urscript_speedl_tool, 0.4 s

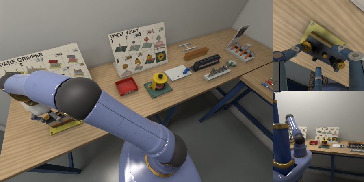R -416 566 255, 0 100 -2, 89 1 46, 79, tips 0 -52 147, 39 23 147, -39 22 146. Base. Head -14 54. Camera 666, 0 81 59, 100 0 0

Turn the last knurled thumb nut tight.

speedl(in_tool([0.030, 0.002, 0.001, 0.00, 0.00, 0.00]), a=5)
rq_move(138)
set_thumb([0.000, 0.014, -0.005])
set_index([0.000, 0.000, 0.000])
set_middle([0.000, 0.000, 0.000])
set_base([0.000, 0.000, 0.003])
set_head([0.00, 0.00])
